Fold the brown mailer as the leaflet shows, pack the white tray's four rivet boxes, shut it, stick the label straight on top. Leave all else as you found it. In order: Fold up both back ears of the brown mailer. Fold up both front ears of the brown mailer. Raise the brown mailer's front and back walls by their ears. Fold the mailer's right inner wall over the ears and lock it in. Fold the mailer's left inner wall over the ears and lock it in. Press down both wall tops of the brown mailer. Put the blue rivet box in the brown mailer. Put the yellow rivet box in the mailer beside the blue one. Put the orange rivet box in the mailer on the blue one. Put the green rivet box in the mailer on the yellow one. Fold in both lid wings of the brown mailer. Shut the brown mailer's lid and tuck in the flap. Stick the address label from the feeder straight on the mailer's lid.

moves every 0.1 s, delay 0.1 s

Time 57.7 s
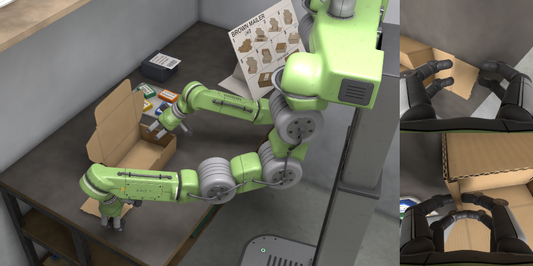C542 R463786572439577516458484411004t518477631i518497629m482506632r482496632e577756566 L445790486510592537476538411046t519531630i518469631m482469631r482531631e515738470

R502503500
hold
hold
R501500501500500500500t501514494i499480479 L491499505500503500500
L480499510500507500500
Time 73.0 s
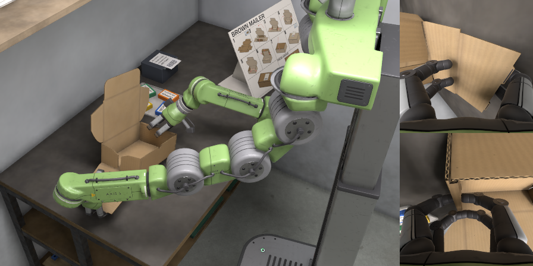C542 R464786574434575506459470414004t518477631i518497629m482505632r482496632e581756568 L432791505522577560473563428047t518531630i518469630m482469630r482530631e494730471

R499501495514500493500i495481483 L504493507496507502500
R499501495513500493500i495482483 L504494508496507502500
R499501496511500494500i495482483 L504494509496506501500
R500501497509500496500i495481483 L503493507497505501500t501498500
R501500499505500498500i495481483 L503496504
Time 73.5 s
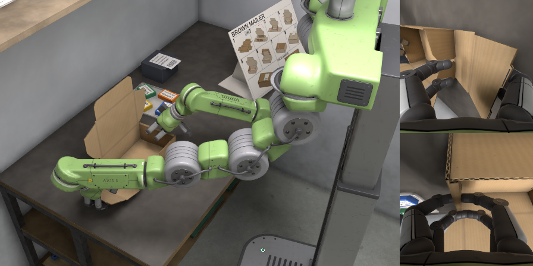C542 R463787572442578522457493410004t518477631i518497629m482505632r482496632e575755566 L433788508526582552464558427047t518532631i518469630m482469630r482531631e494728474

Ri495481483
Ri495481482 L502498501
Ri495481482
R501500500i495481482
Ri495481482 L502499501
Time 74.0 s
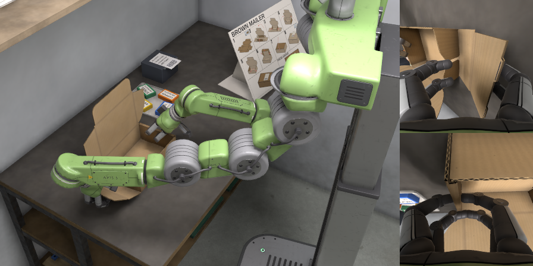C542 R463787572443578524457496410004t518477631i518497629m482505632r482496632e574755565 L433787509526582551462557427046t519531631i518469630m482469630r482531631e494727475

Ri495481482 L506496505
Ri495481482 L510492510
Ri495481482 L511488515501499500500t499500500
Ri495481482 L511485519502499499500
Ri495481482 L511484520501500499500
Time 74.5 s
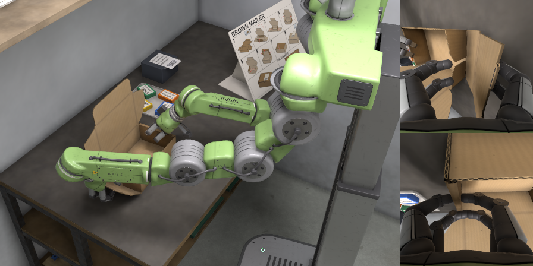C542 R463787572442578524457496410004t518477631i518497629m482505632r482496632e575755565 L436784513526581552463558427046t519531631i518469630m482469630r482531631e497728477

Ri494481482 L511484520
Ri494481482 L512485522
Ri494481482 L513486524499500501500t500500499
Ri494481482e499499500 L514489525498500501500e510504512
Ri494481482 L514492526498500501500t500499499e510504512
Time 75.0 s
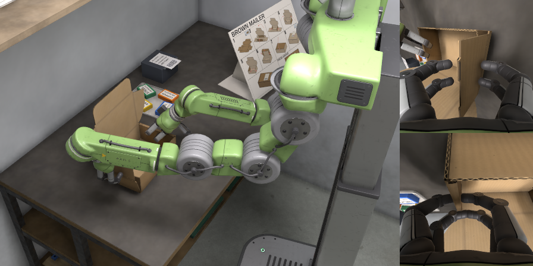C542 R463787572442578524457496410004t518477631i518497629m482505632r482496632e574755565 L442776525525582551463557427047t518532631i518469630m482469630r482531631e502728481

Ri494481482 L513495525498500501500e508504512
Ri494481482 L513498523
Ri494481482 L512502521498500500500
Ri494481482 L510506518t500499501
Ri494481482 L508509513499501500500
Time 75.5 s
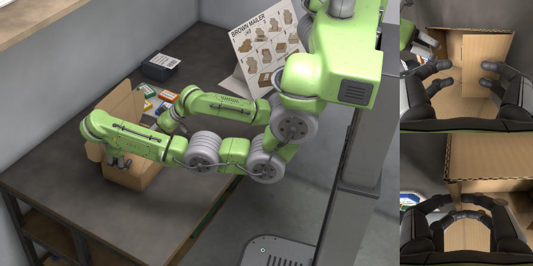C542 R464787572442578524457496410004t518477631i518497629m482505632r482496632e575754565 L448775537524585547462553424046t518531630i518469630m482469630r482532630e507730487

Rt500514493i494481482 L504509505t500500501
Ri494481482 L494499486r500499501
Ri494481482 L484490466
Ri494481482 L478488453r500501500
Ri494481481 L476490450
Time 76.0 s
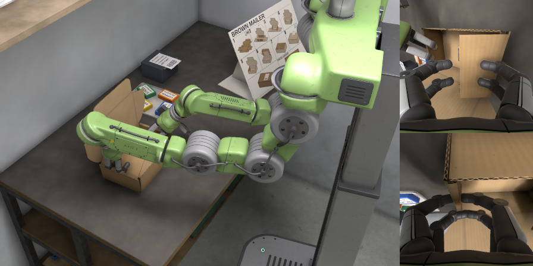C542 R463787572442578524457496410004t518477631i518497629m482505632r482496632e575754565 L445774530524585547461553424046t518530631i518469630m482469630r482530631e506729486

Ri494481481 L476495450t500501500
Ri494481481 L476497451
Ri494481481 L477499452498500502500
Ri494481481 L479500456496499503500
Ri494481481 L488500473
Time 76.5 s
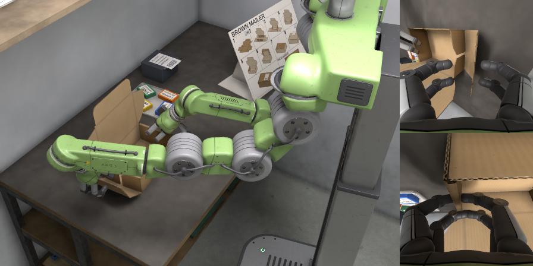C542 R463787572442578524457496410004t518477631i518497629m482505632r482496632e575754565 L430773501523586546461551424047t518531631i518469630m482469630r482531631e493720473

Ri494481481 L497499491
Ri494481481
Ri494481481
Ri494481481
Ri494481481
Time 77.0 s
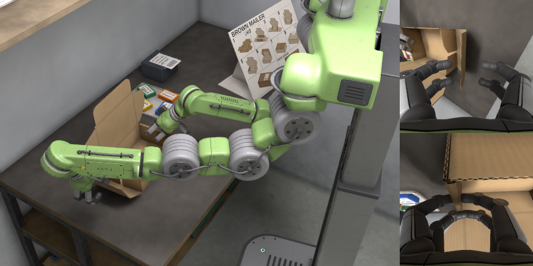C542 R463787572442578524457496410004t518477631i518497629m482505632r482496632e575754565 L429773499523587545461550423047t518531631i518469630m482469630r482531631e492720472

Ri493481481 L497503492498501501500
Ri493481481 L490508477493501503500
Ri493481481 L488514473493501503500
Ri493481481 L491523480497500502500
Ri493481481 L498527493503500499500
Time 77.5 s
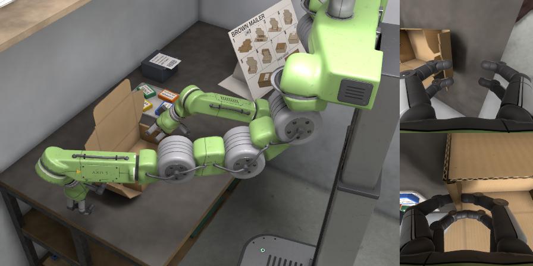C542 R463787572442578524457496410004t518477631i518497629m482505632r482496632e575754565 L425778490521590538458544420047t518531631i518469630m482469630r482531631e490719470

Ri493481481 L505527507508500496500
Ri493481481 L511521518511500495500
Ri493481481 L514513526511499495500
Ri493481481 L517503531510499496500
Ri493481481 L519496533509500496500e512514509
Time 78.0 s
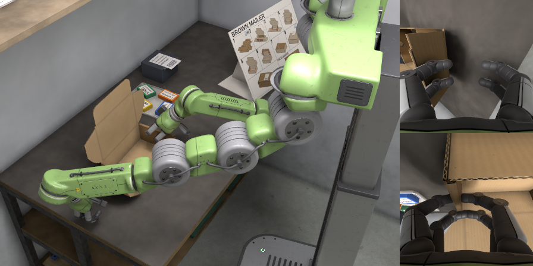C542 R463787572442578524457496410004t518477631i518497629m482505632r482496632e575754565 L429789499528579554463561429047t518531631i518469630m482469630r482531631e487722470

Ri493481481e496503500 L520491534507500497500e514515512
Ri493481481e497505500 L519488534504500498500e516513513
Ri493481481 L518490532502500498500
Ri493481481 L517492529
Ri493481481 L515493526500500500500i500500501
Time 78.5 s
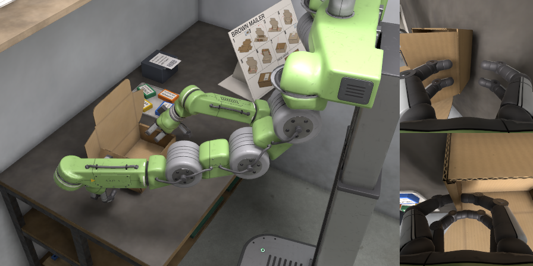C542 R463787572442578524457496410004t518477631i518497629m482505632r482496632e574756565 L438785515531575559466567434047t518531631i518469630m482469630r482531631e494728475

Ri493481481 L513494522498500501500m500500501
Ri493481481 L511496520495500503500
Ri493481481 L510498519491501505500
Ri493481481 L509502515488501506500
Ri493481481 L506509509485500507500
